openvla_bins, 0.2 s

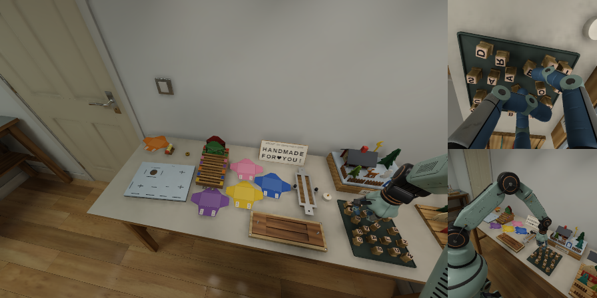R 547 267 666, 0 71 70, 51 -61 61, 34, tips 0 29 102, 20 12 147, -20 12 147. Base. Head 11 44. Camera 737, 0 -71 -70

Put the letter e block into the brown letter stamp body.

129 138 144 128 127 127 60 128 128 128 128 128 128 128 128 128 128 128 128 128 128
